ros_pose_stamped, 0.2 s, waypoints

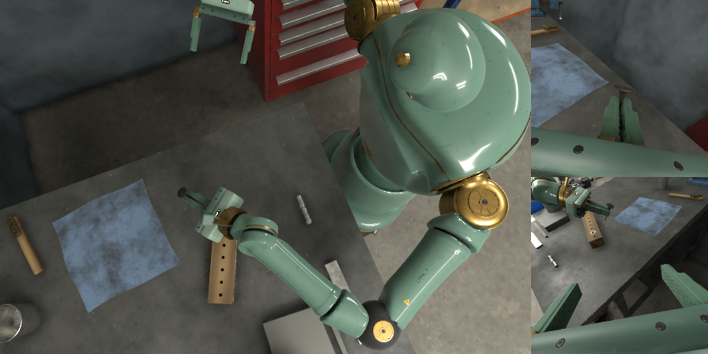R 496 -291 226, 51 66 -55, 81 -59 4, 110. L 678 -10 138, 55 -73 -41, -78 -62 6, 4. Camera 571 200 976, -9 -22 -97, -93 36 0
right_pose: {position: {x: 0.4960, y: -0.2908, z: 0.2256}, orientation: {x: -0.781, y: -0.408, z: -0.429, w: 0.200}}
right_gripper: {position: 0.1100}
left_pose: {position: {x: 0.6776, y: -0.0102, z: 0.1383}, orientation: {x: 0.764, y: -0.351, z: 0.476, w: 0.259}}
left_gripper: {position: 0.0040}

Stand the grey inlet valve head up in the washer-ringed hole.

right_pose: {position: {x: 0.4959, y: -0.2906, z: 0.2256}, orientation: {x: -0.781, y: -0.408, z: -0.429, w: 0.199}}
left_pose: {position: {x: 0.6654, y: 0.0079, z: 0.1463}, orientation: {x: 0.719, y: -0.367, z: 0.491, w: 0.327}}
left_gripper: {position: 0.0000}
